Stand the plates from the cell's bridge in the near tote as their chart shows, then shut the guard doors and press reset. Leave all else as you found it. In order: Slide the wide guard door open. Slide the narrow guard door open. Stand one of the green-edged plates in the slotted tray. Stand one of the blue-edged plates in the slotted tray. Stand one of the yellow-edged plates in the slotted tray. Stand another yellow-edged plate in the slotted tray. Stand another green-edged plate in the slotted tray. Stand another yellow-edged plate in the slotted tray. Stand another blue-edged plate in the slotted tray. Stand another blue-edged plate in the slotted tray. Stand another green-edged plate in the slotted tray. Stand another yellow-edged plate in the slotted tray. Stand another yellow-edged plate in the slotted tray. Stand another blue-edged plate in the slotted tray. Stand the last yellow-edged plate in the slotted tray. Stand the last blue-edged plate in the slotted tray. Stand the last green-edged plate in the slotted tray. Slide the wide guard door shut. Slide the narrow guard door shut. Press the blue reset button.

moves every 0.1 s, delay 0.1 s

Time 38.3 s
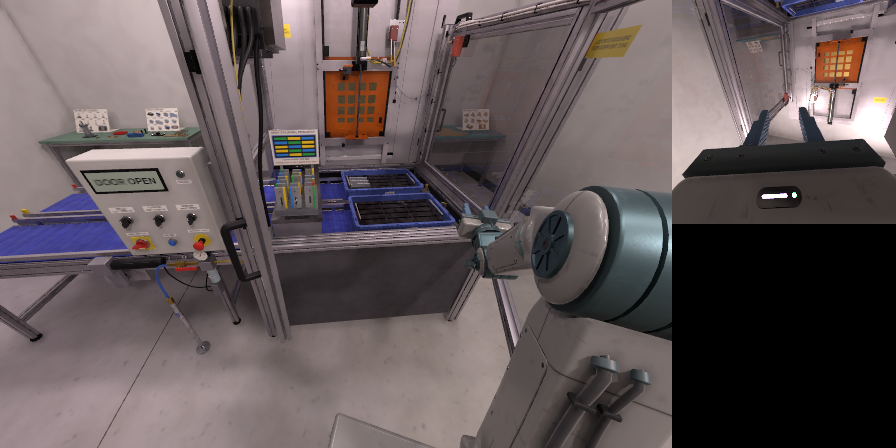C535 R604585393527500596404499527042e555526280 E516535

hold
B501500501
B506500502
B512500504
B519500507
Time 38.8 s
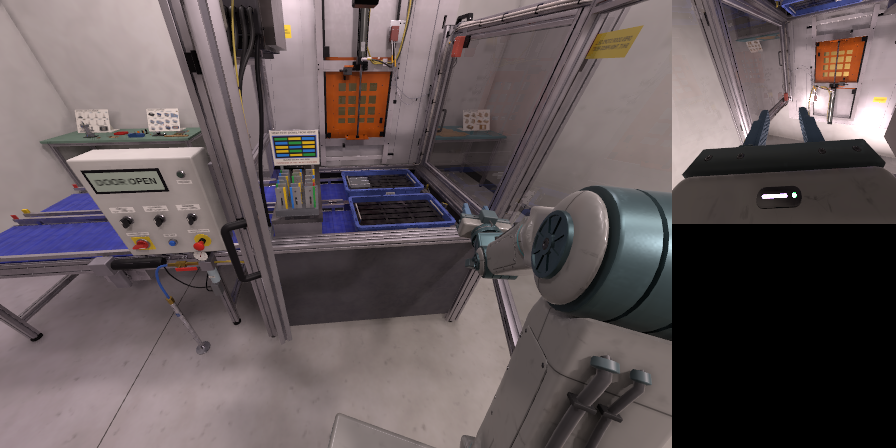C535 R604585393528500596404499528042e555526279 E516535

B526500510
B533500512
B538501514
B544501516
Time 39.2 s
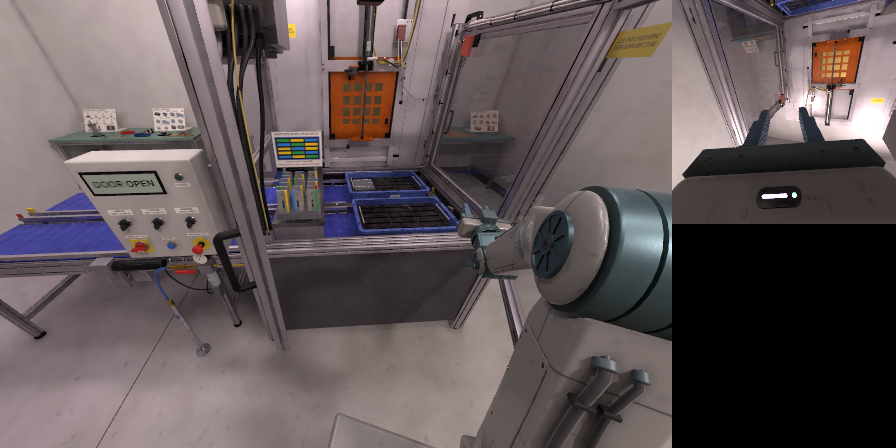C535 R604585393528500596404499528042e555526278 E516535

B549501517
B554501517
B558501519
B563501521
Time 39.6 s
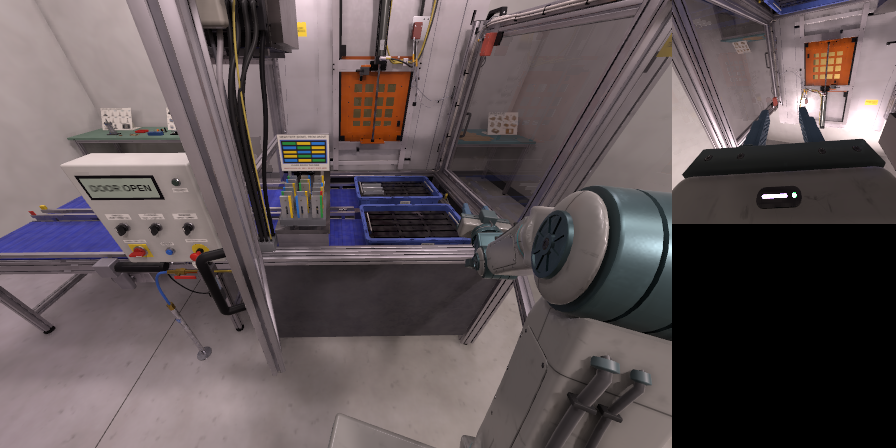C535 R604585393528500596404499528042e555526277 E516535

B566501523
R500500501 B569502525
B572502525
B574502524
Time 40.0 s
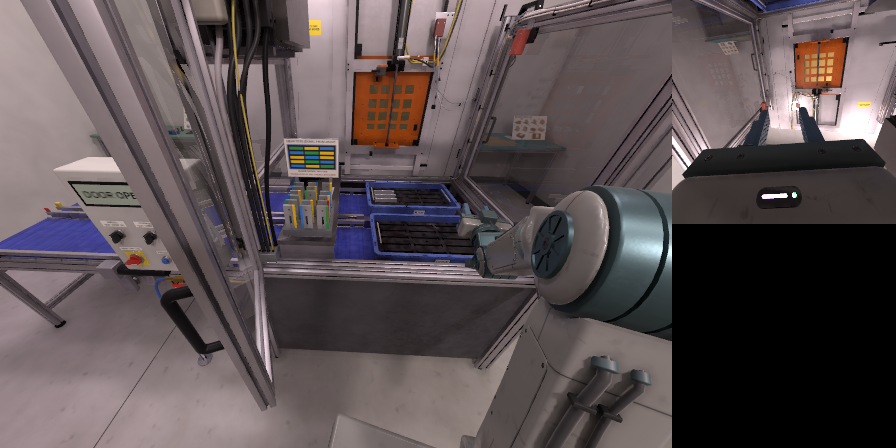C535 R604585393528500596404499528042e555526276 E516535

B575502524
B575502525
B575502525
B574502525
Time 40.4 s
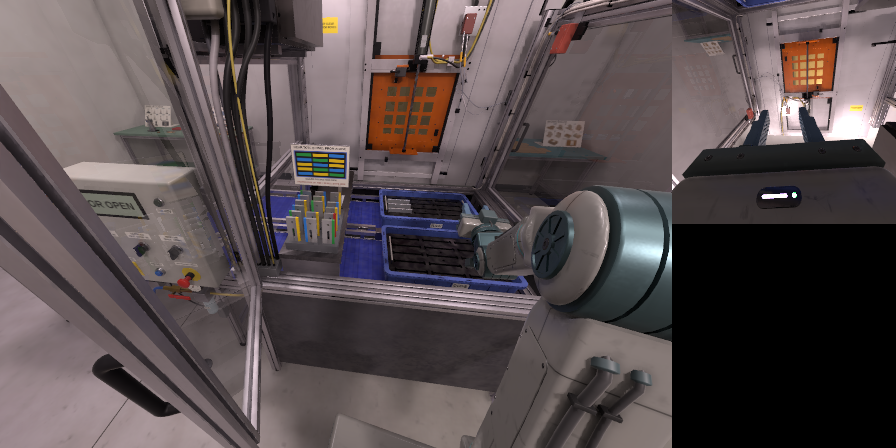C535 R604585393528500596404499528042e555526279 E516535

B574502525
B572502524
B570501523
B566501522
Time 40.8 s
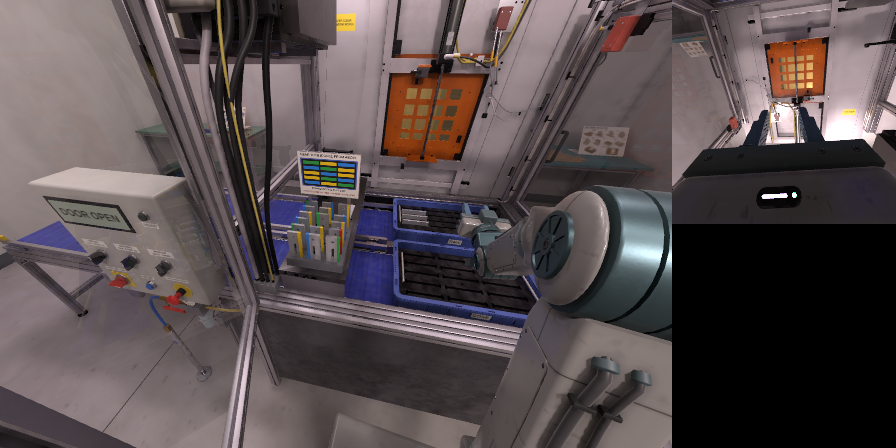C535 R604585393528500596404499528042e554526275 E516535

B563501522
B559501522
B555501519
B550501517
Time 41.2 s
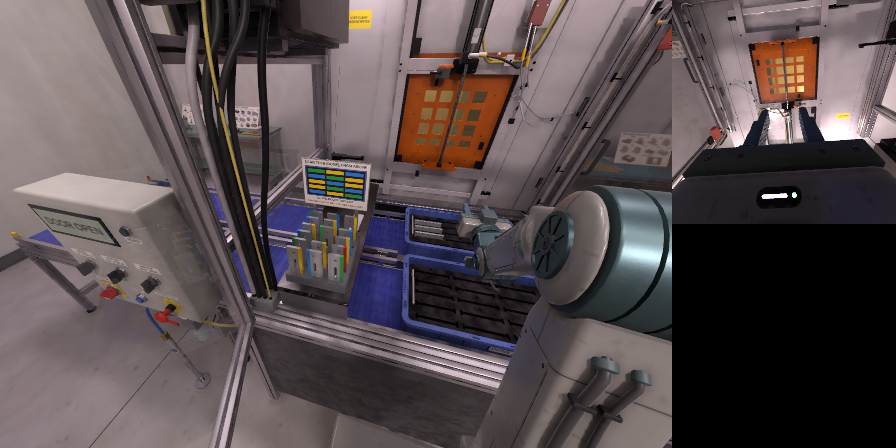C535 R604585393528500596404499528042e555526276 E516535

B545501515
B539501513
B533501510
B526501508
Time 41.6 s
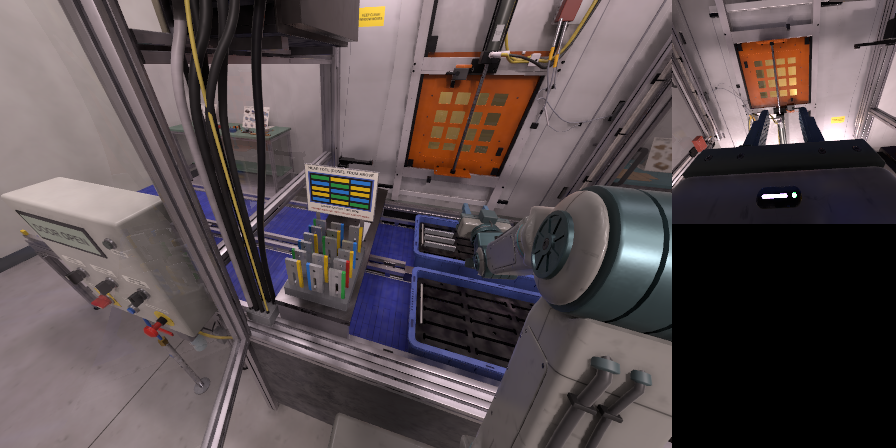C535 R604585393528500596404499528042e555526277 E516535

B520500506
B514500504
hold
hold
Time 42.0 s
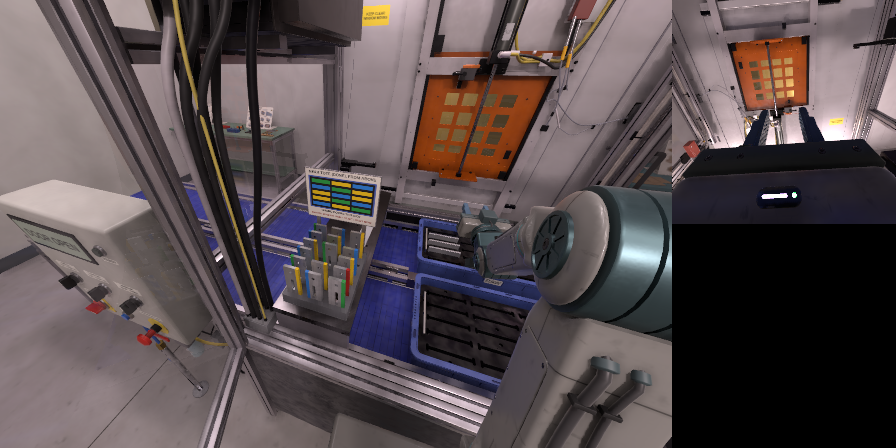C535 R604585393528500596404499528042e555526279 E516535

R500499498
hold
hold
hold
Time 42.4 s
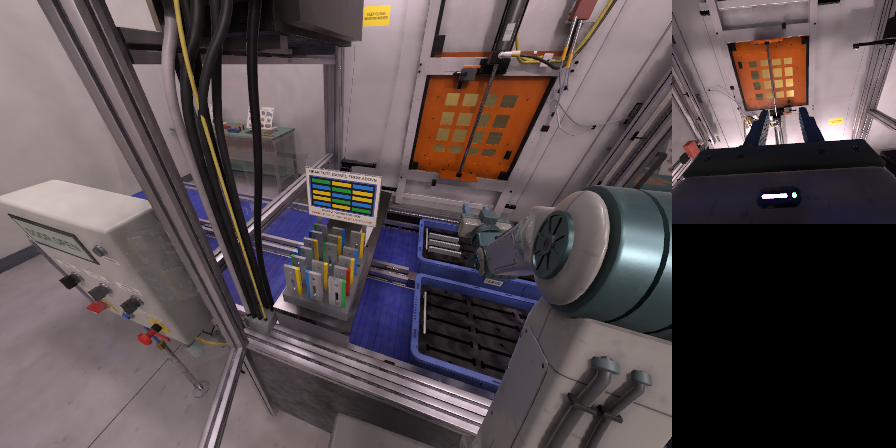C535 R604585393528500596404499528042e555526279 E516535

hold
hold
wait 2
R498498500
R495496500499499499500
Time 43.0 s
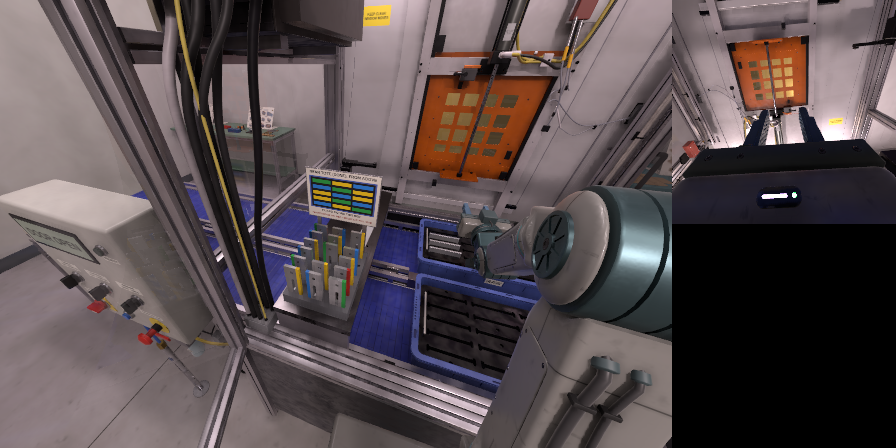C535 R604585393528500596404499528042e555526279 E516535

R491494501498499498500
R488492501498499497500
R485489501498498496500
R483487500497497495500e491496486
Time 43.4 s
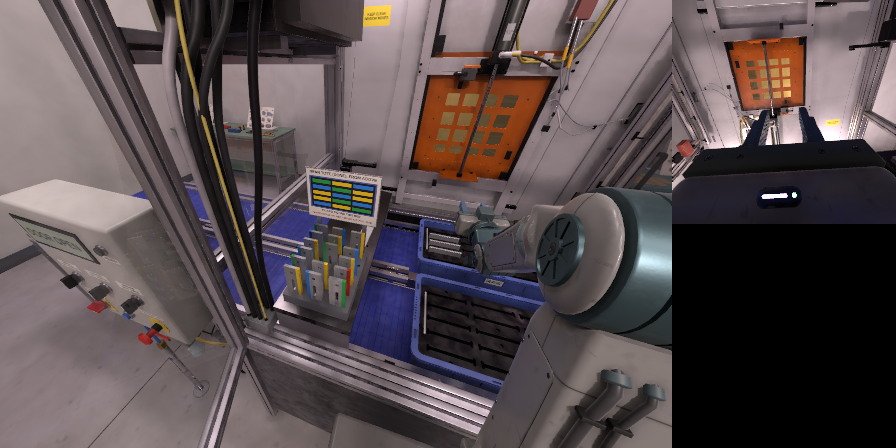C535 R601583393527502596404502526042e554525277 E516535

R480485499497497495500e490495483
R477483498496497495500e492495479
R476482496496497495500e495495476
R475481494496496495500
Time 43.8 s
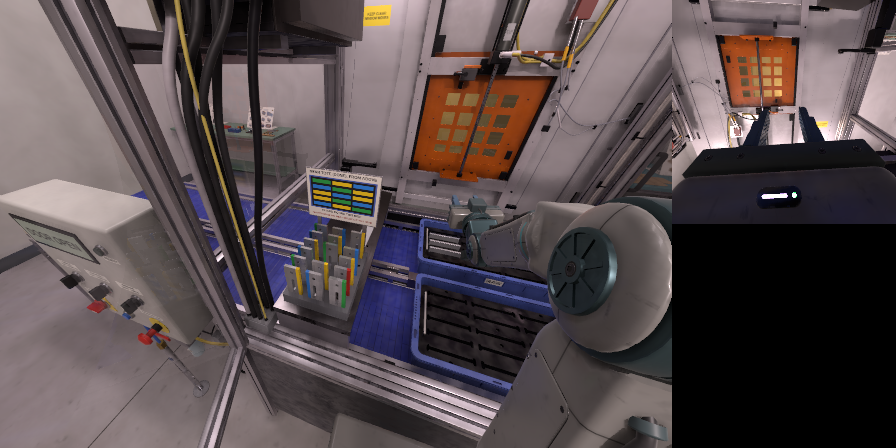C535 R591576393522505597403512521042e550523267 E516535

R473482493495495495500
R472482492495495495500
R472483490495494495500e507498470
R473486488494493495500e513500469
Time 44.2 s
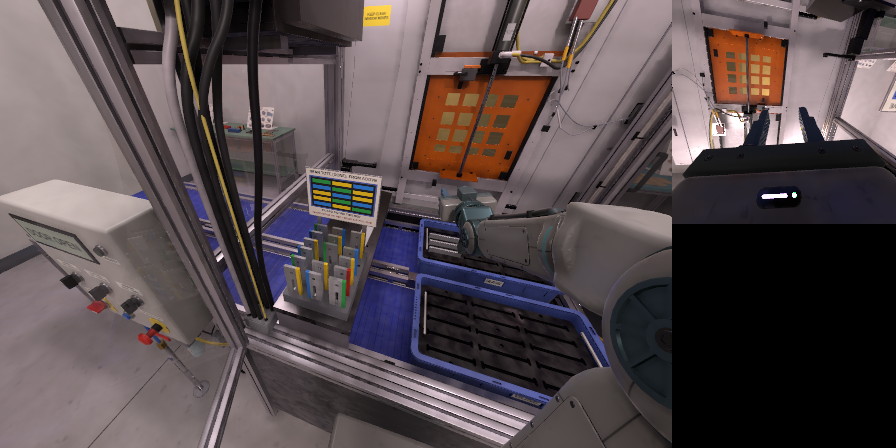C535 R581569390517509598403520515042e550522258 E516535

R472488486493492496500e519501468
R474490484492491497500e523503470
R475495484492490497500e526505473
R476500485492489497500e531507477
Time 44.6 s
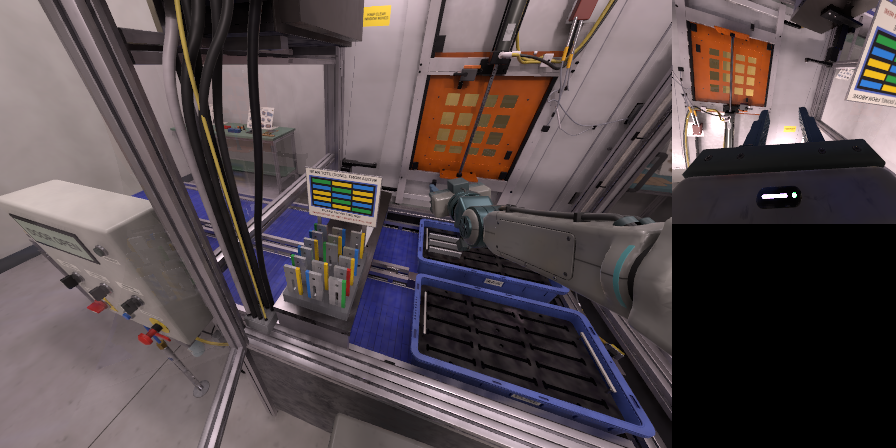C535 R570564385507518598404526502042e557522245 E516535

R476504484491488498500e536509481
R476507484490487499500
R477512484490486499500
R477516485490485499500e543515497
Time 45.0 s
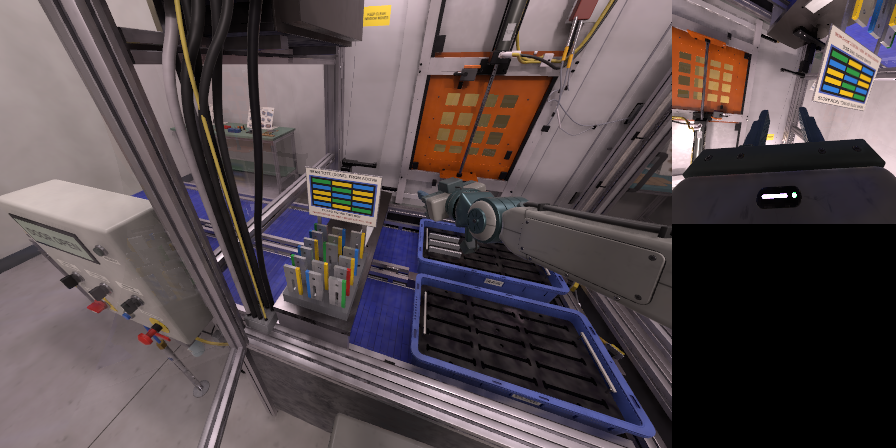C535 R559564378491530595406529482042e571526237 E516535

R476520485489483500500e543516503
R475522485489482500500e543517509
R474525485489481500500
R475527485489481500500
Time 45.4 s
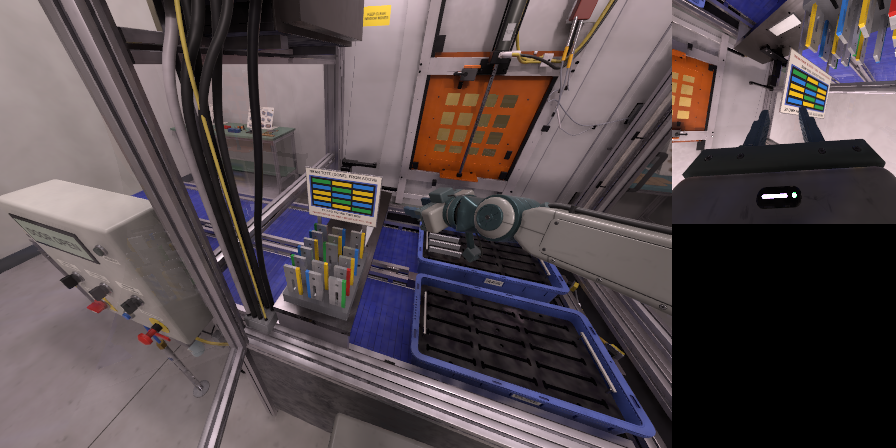C535 R549572371470544585414525456042e588532237 E516535

R475527484489481500500
R475527484490481500500
R475527484491481500500
R477526484491482500500
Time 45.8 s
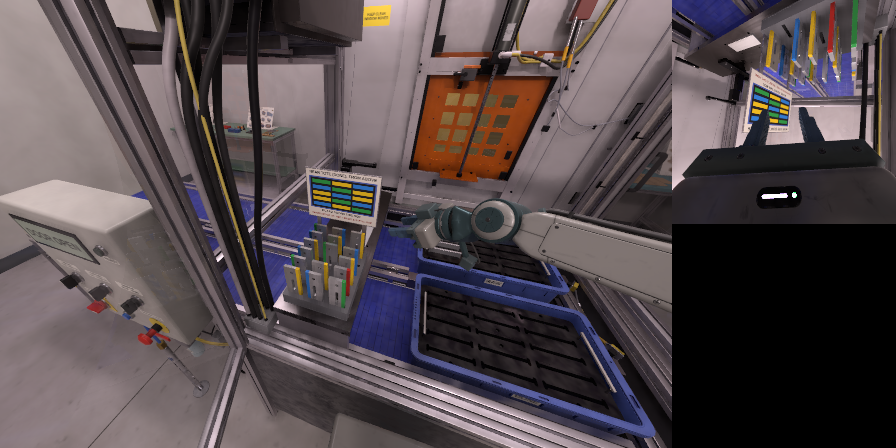C535 R538583365449555566429517431042e604541246 E516535

R479524484492483500500
R480521485493484500500
R482519486493486500500
R485517487494488500500
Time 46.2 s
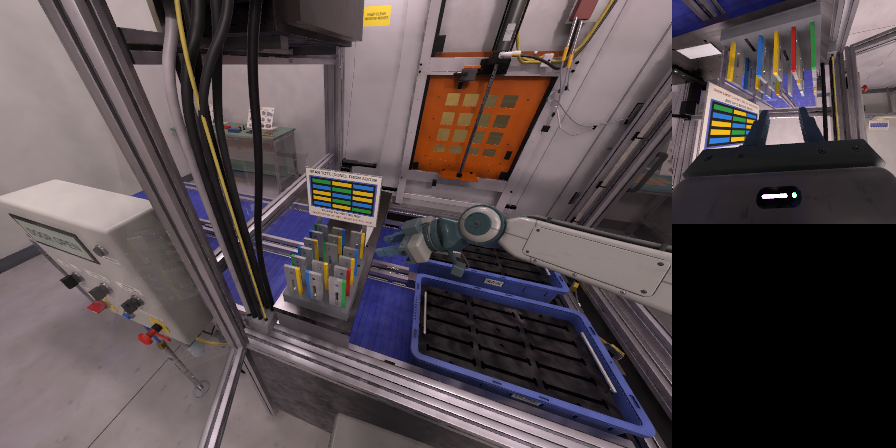C535 R529593358435561545449508414042e613548257 E516535

R488514488495490500500
R490510490497491500500
R493508493498494500500
R496505496498496500500
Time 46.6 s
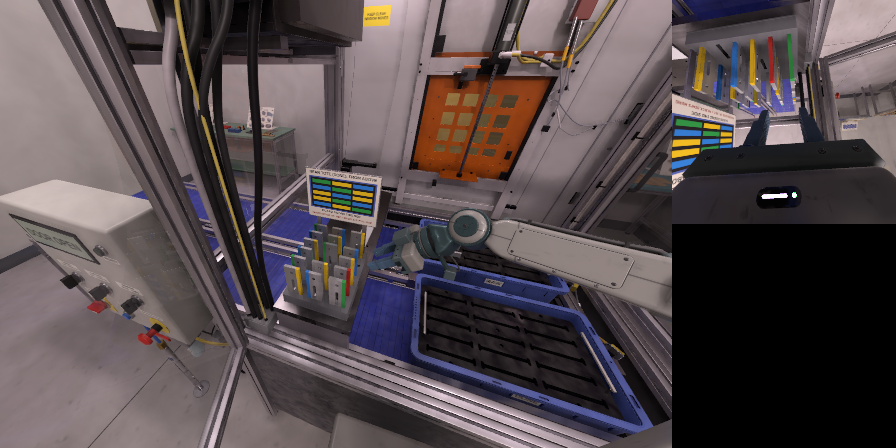C535 R524599353429564529463501407042e617553265 E516535

R498502498
hold
hold
R488510503500500500485
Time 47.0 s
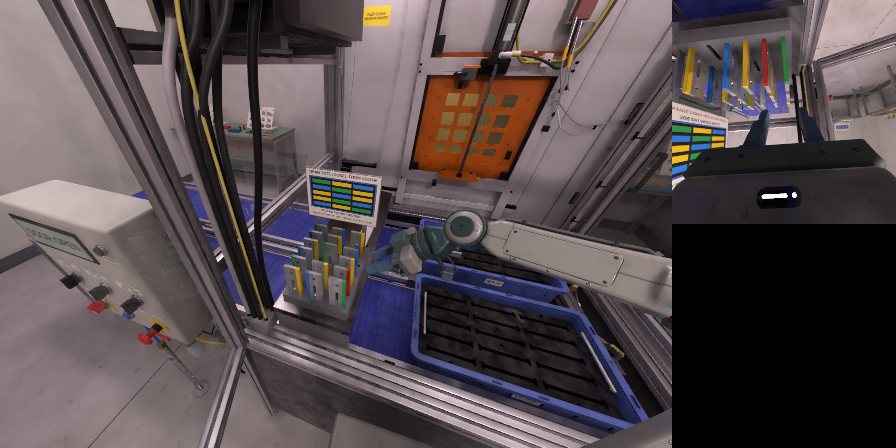C535 R523601352428565526466500406042e617554267 E516535

R475522506
R463533508500499500500
R460538508
R469538506
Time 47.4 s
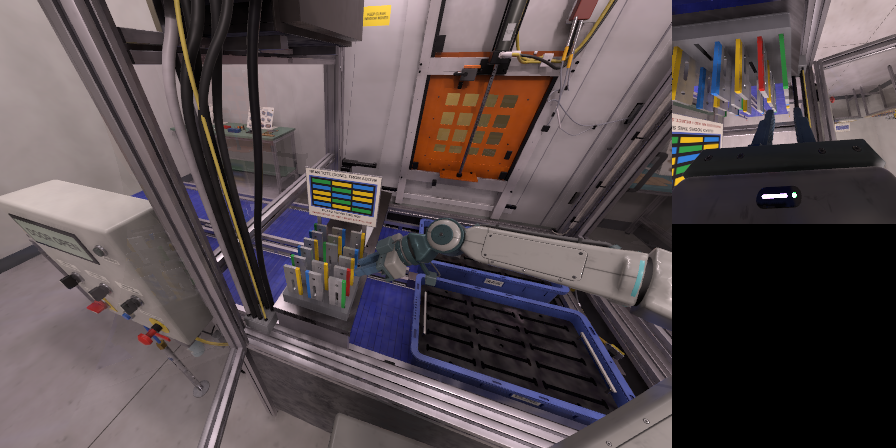C535 R511611354428564525467499406027e612553280 E516535

R481536504501500499500
R492532501
R498528500
R500517500
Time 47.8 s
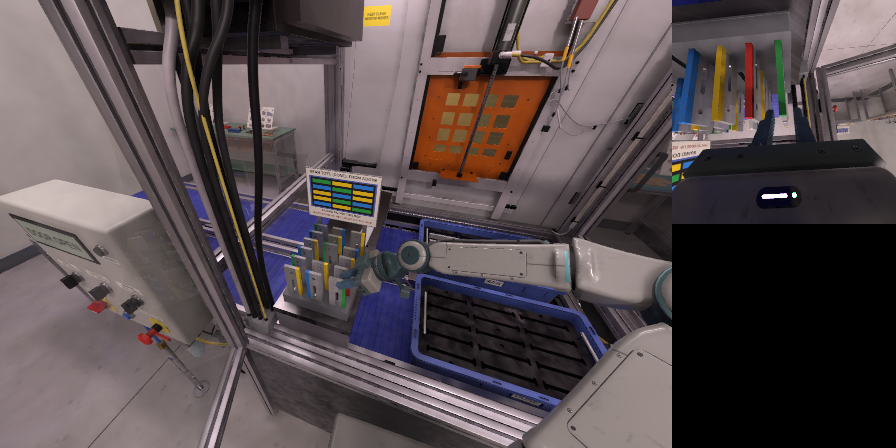C535 R504624356428565525467500405027e608554288 E516535

R500507500500500500473
R500501499
hold
hold
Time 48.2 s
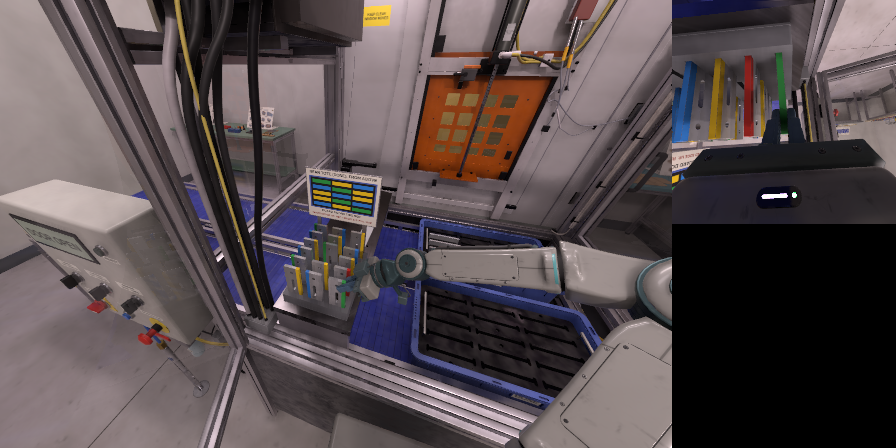C535 R504628356428564525467500405009e609555290 E516535

R500498500
R500487500
R500475500
R500465499
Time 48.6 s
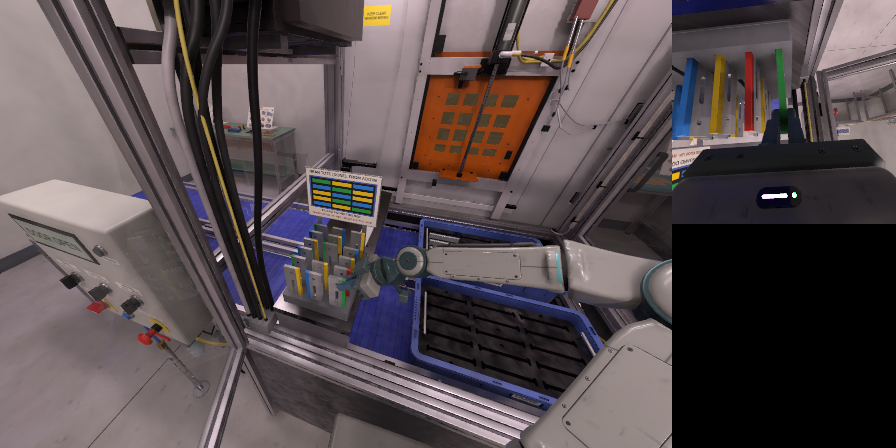C535 R504625356428565525467500405009e608554289 E516535

R504463499500500500500
R522474493498500496500
R543489487497500491500
R559502482496500487500e505490457
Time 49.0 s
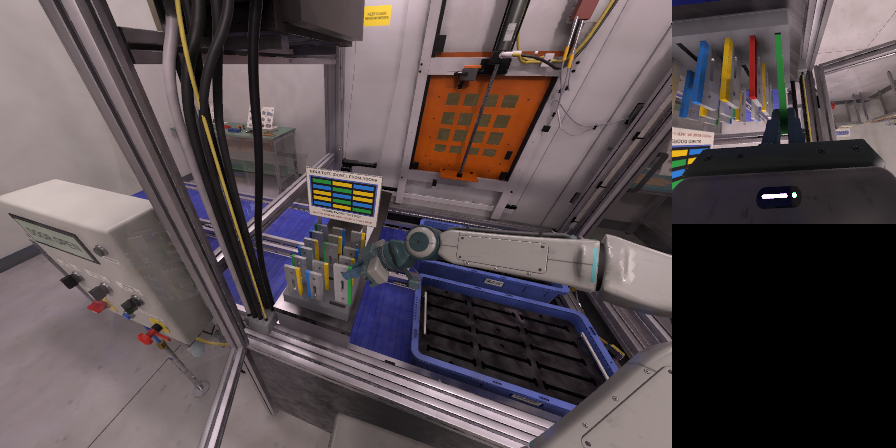C535 R510613354431569524467500406009e609550280 E516535

R566509481495500485500
R569515482494500483500
R570518484493500482500
R570520484493500482500
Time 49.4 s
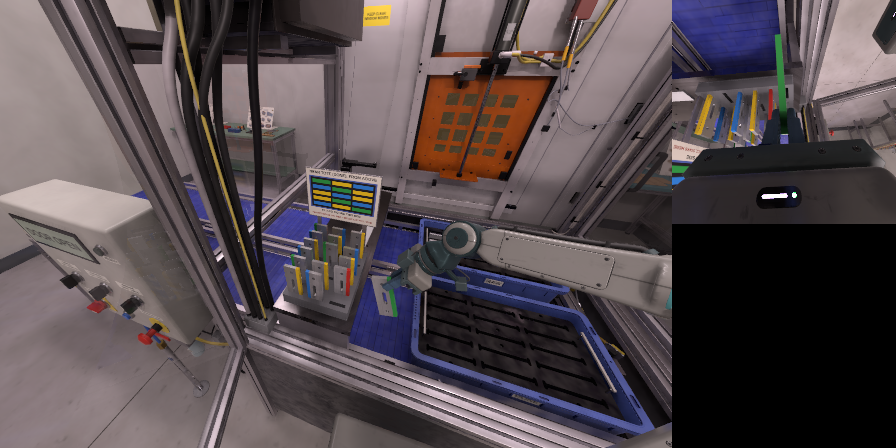C535 R538617346449584518467500406009e610546263 E516535

R570520484494500482500
R571520484494500481500
R571520484493500481500
R570522484493500481500
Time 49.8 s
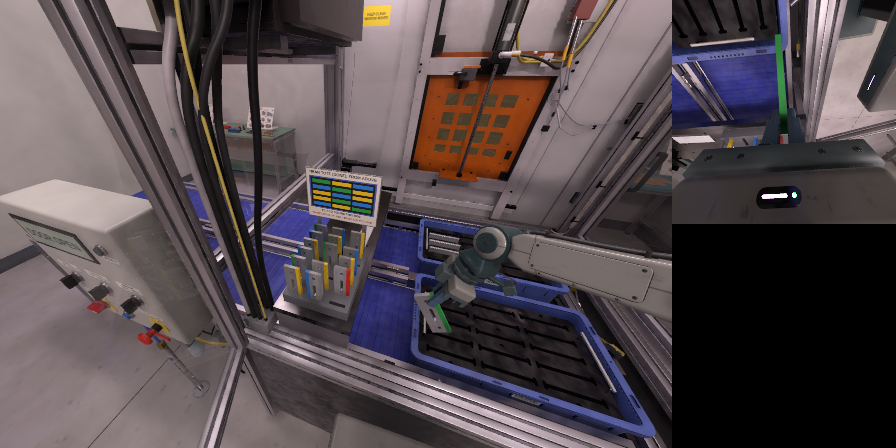C535 R567626340472596510467500406009e607542254 E516535

R570523484493500481500
R569524484493500480500
R569525485493500480500
R568527485493500480500
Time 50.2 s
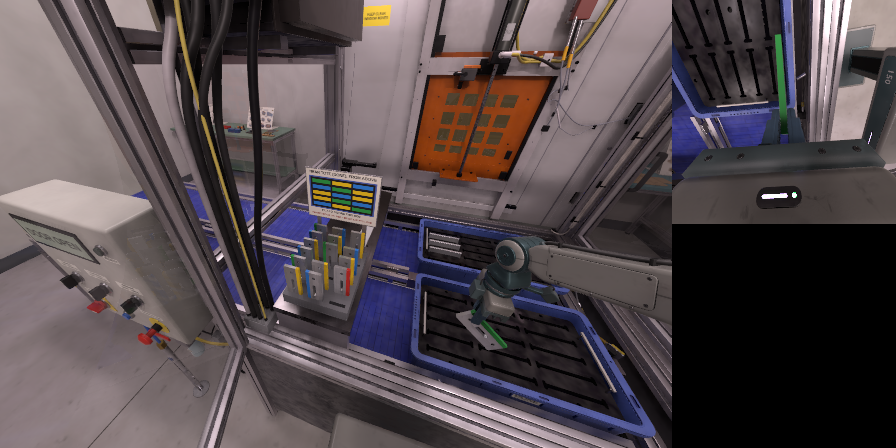C535 R596635333499600500467500406009e603540254 E516535

R568528485493500480500
R566529486494500480500
R565530486494500480500
R565531486493500480500
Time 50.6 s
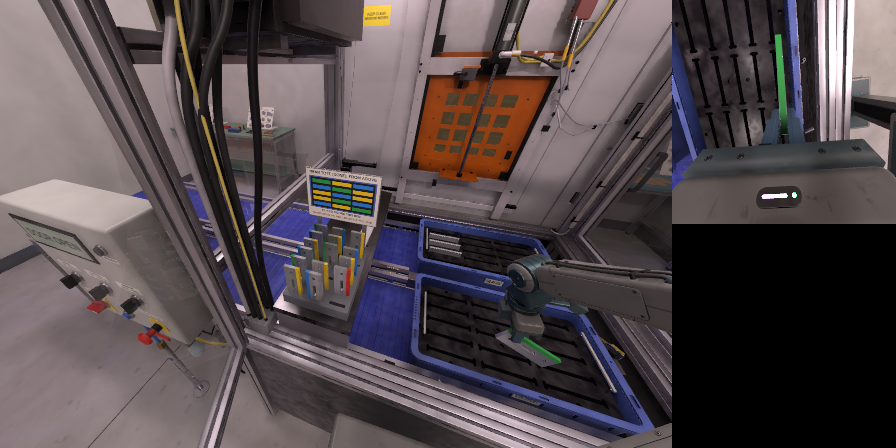C535 R627649326529595490466500406009e606543261 E516535

R564532486493499480500
R563533486492499480500e533534515
R562533487493500480500e542546507
R557538488494500482500e546558500
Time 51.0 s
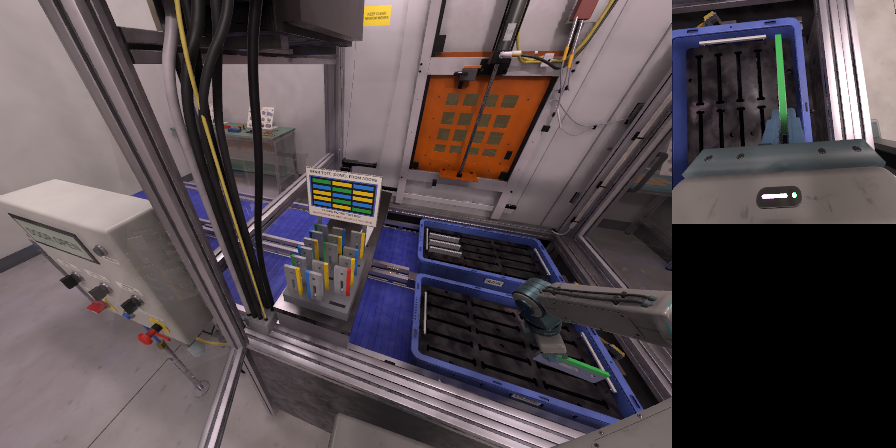C535 R653662321554582480466500406009e619556267 E516535

R548541490495499485500e541560499
R530538493497499490500e530550499
R513532496e521540498
R503520499e513527497
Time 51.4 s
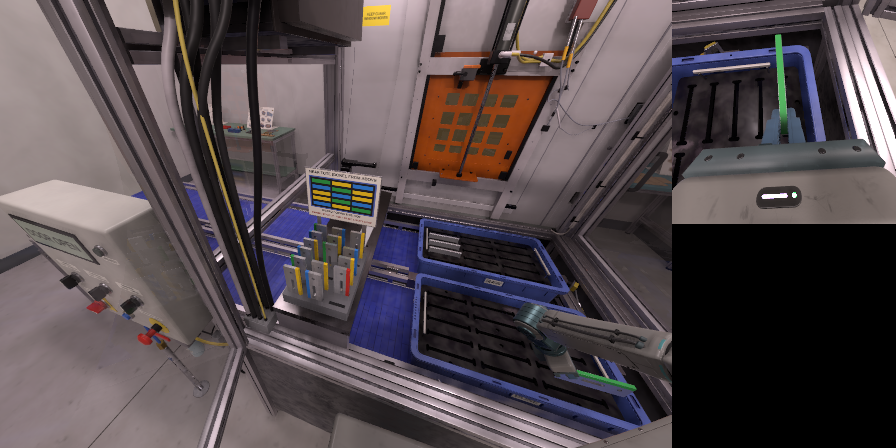C535 R667676318565573477466500406009e630574266 E516535

R501510500
hold
hold
R500500500499500499500
